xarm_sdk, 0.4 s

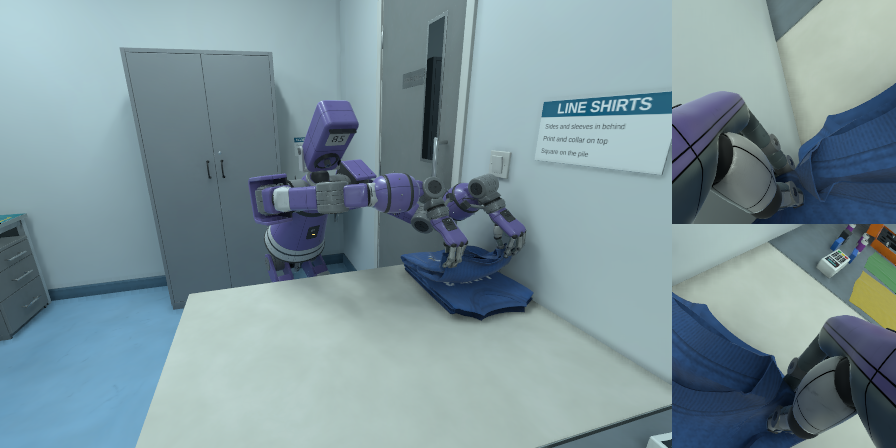R 611 155 935, -9 9 -99, 98 -15 -10, 2, tips 13 33 126, 22 50 126, 3 51 126, -13 48 122. L 669 340 937, -4 21 -98, -99 10 6, 1, tips 16 -33 125, 21 -50 126, 3 -49 126, -12 -47 122. Base. Camera 1156 -604 1334, -80 52 -30, 55 84 -2
right.set_servo_cartesian([610.8, 154.9, 935.3, -174.1, -4.4, 80.7])
right.set_gripper_position(22)
right.move_thumb(13.1, 33.4, 125.8)
right.move_index(21.7, 50.3, 125.7)
right.move_middle(2.7, 51.5, 125.7)
right.move_ring(-13.0, 48.2, 121.8)
left.set_servo_cartesian([669.5, 340.2, 937.0, 176.3, 11.5, -96.4])
left.set_gripper_position(11)
left.move_thumb(16.2, -33.0, 125.3)
left.move_index(21.3, -49.8, 125.5)
left.move_middle(2.9, -48.6, 125.9)
left.move_ring(-12.3, -47.4, 121.9)
base.move(0.0, 0.0, 0.0)

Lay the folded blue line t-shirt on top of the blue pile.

right.set_servo_cartesian([630.9, 151.3, 908.3, -171.3, -5.6, 76.7])
right.set_gripper_position(0)
right.move_thumb(20.5, 77.9, 103.1)
right.move_index(18.6, 25.6, 113.3)
right.move_middle(4.7, 38.7, 118.9)
right.move_ring(-12.6, 47.1, 121.1)
left.set_servo_cartesian([689.5, 336.2, 910.1, 172.5, 9.5, -101.2])
left.set_gripper_position(0)
left.move_thumb(19.9, -75.1, 104.1)
left.move_index(18.1, -26.2, 113.6)
left.move_middle(4.8, -36.4, 119.1)
left.move_ring(-12.1, -46.4, 121.4)
base.move(0.0, -0.1, 0.0)
